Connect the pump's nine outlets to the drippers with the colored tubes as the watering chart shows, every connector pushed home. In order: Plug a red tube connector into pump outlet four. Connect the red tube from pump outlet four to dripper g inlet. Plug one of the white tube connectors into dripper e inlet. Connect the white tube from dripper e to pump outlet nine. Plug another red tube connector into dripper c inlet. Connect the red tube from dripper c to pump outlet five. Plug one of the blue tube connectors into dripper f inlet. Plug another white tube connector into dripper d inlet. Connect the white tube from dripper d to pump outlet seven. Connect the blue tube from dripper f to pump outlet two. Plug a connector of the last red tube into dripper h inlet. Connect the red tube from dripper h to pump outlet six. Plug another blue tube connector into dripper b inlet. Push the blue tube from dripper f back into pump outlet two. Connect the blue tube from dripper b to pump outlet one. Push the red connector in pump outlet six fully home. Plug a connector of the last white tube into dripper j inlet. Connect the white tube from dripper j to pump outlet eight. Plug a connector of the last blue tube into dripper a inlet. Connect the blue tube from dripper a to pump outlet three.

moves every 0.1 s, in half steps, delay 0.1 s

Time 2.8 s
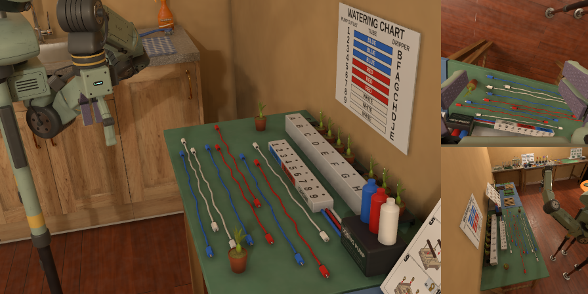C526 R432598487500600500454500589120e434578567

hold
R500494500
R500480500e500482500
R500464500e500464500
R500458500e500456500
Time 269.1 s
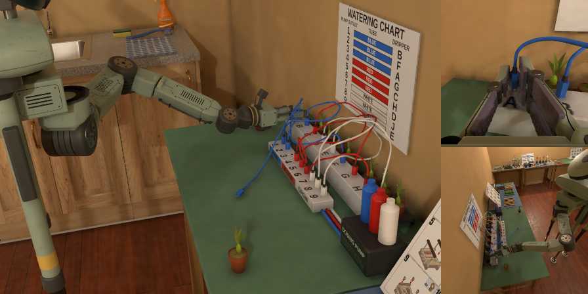C526 R553652635593505536536500407013e415610625

R500530500e506508499
R502528500e502510500
hold
hold
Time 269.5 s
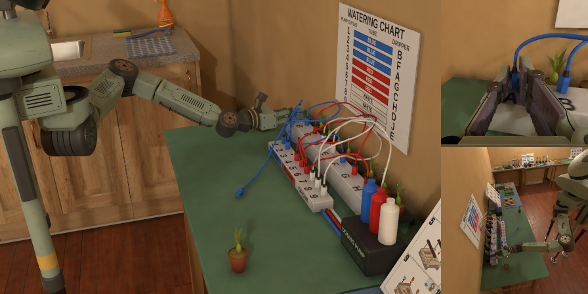C526 R553653635593503536536500407013e415612625

hold
R502508502
R502496502
R502494500
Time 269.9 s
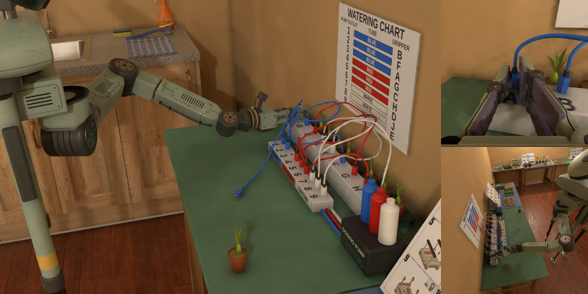C526 R553653635593504536536500407013e415612625

R500494500
hold
hold
R500496500500500500514
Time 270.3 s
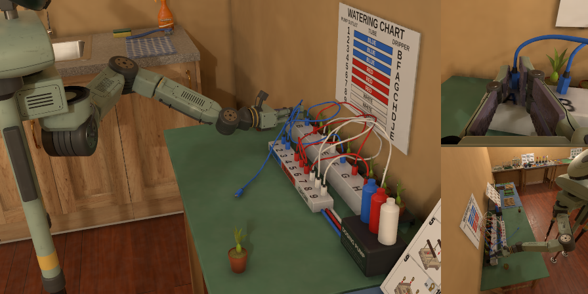C526 R553653635593506536536500407013e415610625

R500500500500500500511
hold
R496504499
R481494492
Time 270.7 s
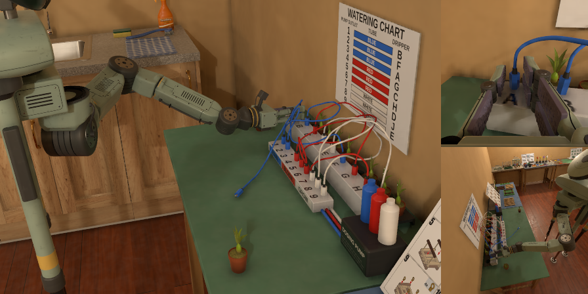C526 R553653635593506536536500407024e415610625

R462486486
R441488478
R428494473
R413494468e430478502
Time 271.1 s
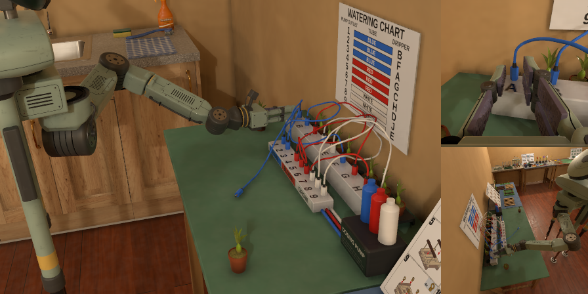C526 R543651631593506536536500407024e408607625

R401492464e421472498
R408490463498494502500
R424492462493488505500
R452494454484482507500
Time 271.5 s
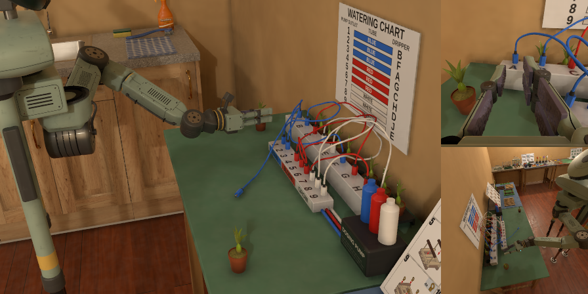C526 R525649625592507538538499407024e393601625

R475498444478476510500
R488504428475474513500
R496508418472476517500e565506501
R498510410470480518500e572516498
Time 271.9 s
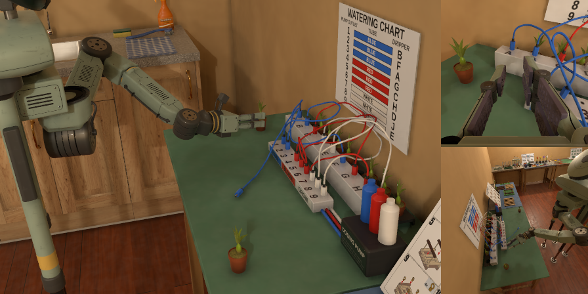C526 R518648610583522551554488417024e398594623

R498512408469482520500e579506494
R497508405471486521500
R492506407471488523500
R487502412471490525500
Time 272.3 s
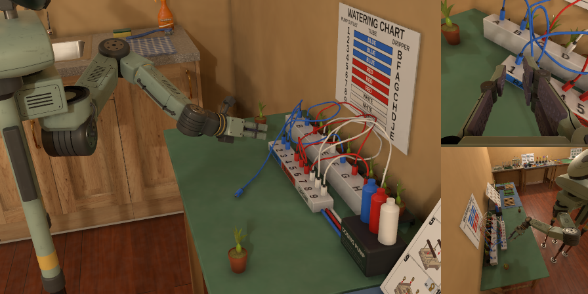C526 R517650591572544553565480427024e413595622

R483498415470492527500
R477498420472492527500
R475496423472494527500
R472496427472494529500
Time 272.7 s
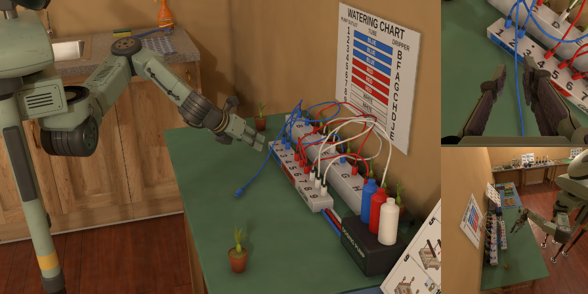C526 R514650575560565546573478435024e425594619

R473496431474494529500e538498485
R474498436474496527500e534500484
R475498440472494527500e532502484
R479500445472494529500e525496487
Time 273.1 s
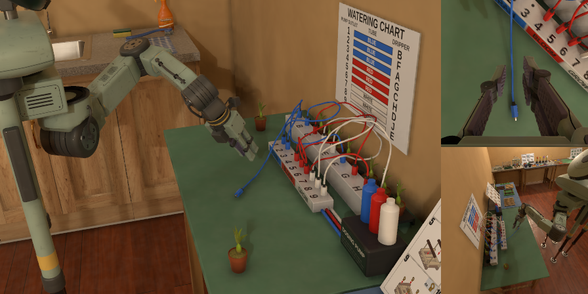C526 R507649558541586531580482443024e433594616

R481504451474494529500e525502489
R484506458474492527500e524516493
R487508463472492527500e521526496
R490510469472494527500
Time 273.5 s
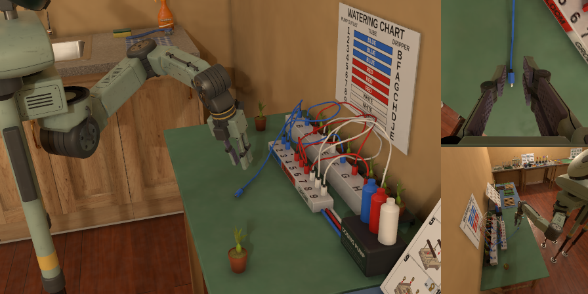C526 R503650548521597515586489450024e438595613

R491510476474494527500
R493512482474494529500
R496512489474494525500
R499508496485496515500
